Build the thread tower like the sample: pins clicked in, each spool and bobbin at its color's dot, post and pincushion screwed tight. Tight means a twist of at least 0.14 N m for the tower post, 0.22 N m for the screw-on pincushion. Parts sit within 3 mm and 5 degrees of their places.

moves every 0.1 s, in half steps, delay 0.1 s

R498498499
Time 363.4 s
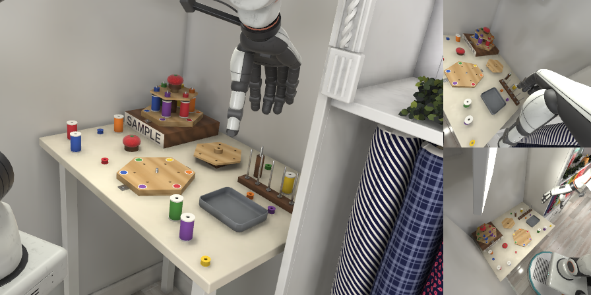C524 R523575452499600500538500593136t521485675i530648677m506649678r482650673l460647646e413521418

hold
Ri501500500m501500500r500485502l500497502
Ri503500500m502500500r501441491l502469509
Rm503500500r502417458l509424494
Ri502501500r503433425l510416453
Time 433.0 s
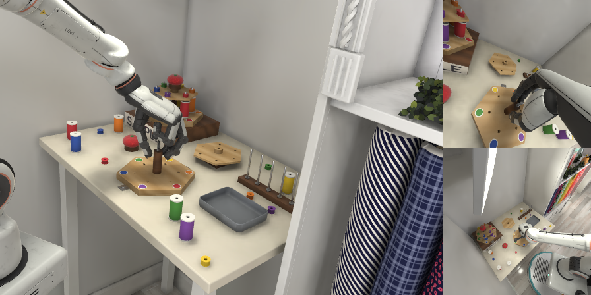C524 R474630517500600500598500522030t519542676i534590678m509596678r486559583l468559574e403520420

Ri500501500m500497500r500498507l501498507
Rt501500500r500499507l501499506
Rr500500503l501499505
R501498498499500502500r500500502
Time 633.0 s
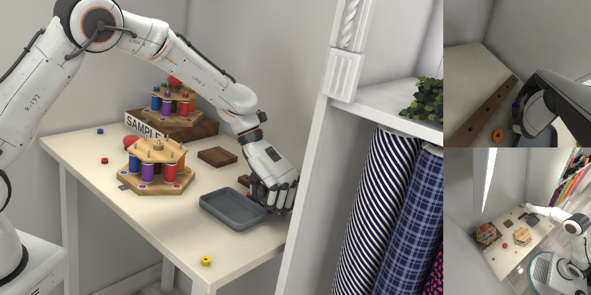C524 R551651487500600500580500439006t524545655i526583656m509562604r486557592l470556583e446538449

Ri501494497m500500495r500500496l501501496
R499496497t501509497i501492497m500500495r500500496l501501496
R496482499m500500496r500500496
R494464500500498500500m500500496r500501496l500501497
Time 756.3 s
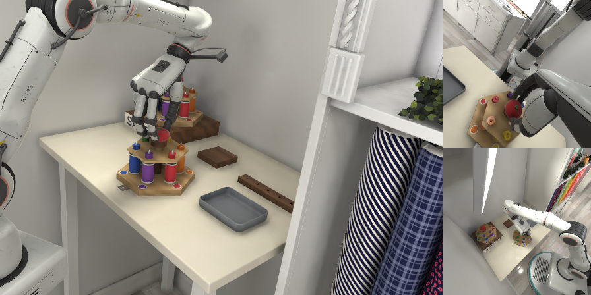C524 R474615516501600499433500426045t514530676i535594678m509597678r486558581l469559573e432536460

R500502500501518503500
R501504498t516516498i497491498r500502499
hold
hold
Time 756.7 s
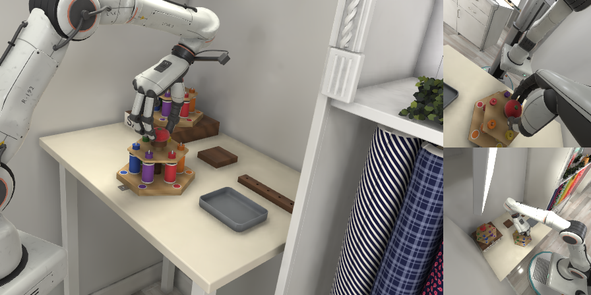C524 R474615516500600500428500431045t518529676i534594678m509596678r486560580l469560572e433537460

R501504498500508500500
R501504498500514500500
R500504500502532501500
R498504499502550501500
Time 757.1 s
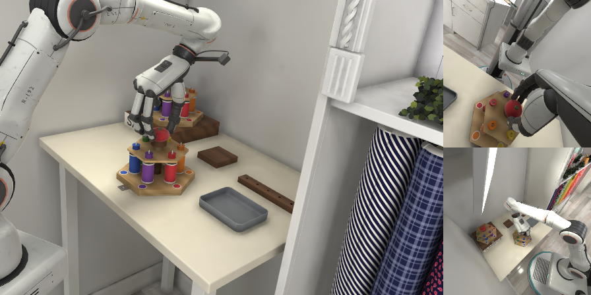C524 R474615516500600500421500439045t519529676i534594678m509597678r486560580l469560572e434536459

R500504500502556501500
R497504503502548501500
R496506505502530501500t506514498m499489497
hold
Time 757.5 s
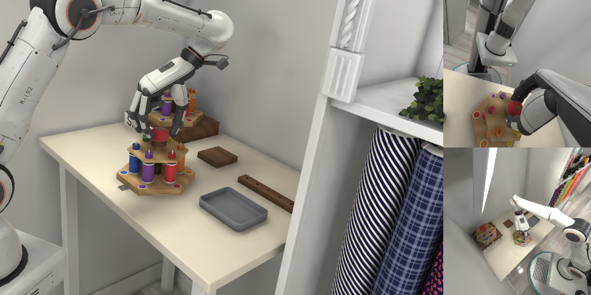C524 R474615515500600499406500467043t525531676i534592678m509598678r486560580l469560572e435535455

hold
Rt504514497i498494498
Rt503512498m499490497
Rt501506499i499497499m499496499
R500508506t500499500i500500501m500501500
R500510506502498501500i500501500
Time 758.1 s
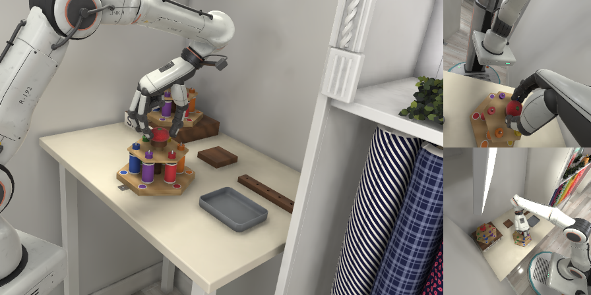C524 R474615516500600499405500468044t525530676i534593678m509598678r486560580l469560572e435535455

R501510504502492501500t500498500i500501500m500501500
R501508503502474501500t499498500i499501500m500502500
R499506502501450498500t499496500i499503500m500504500
R500506500501428498500t497491500i499515500m500511500r500500504l501498505
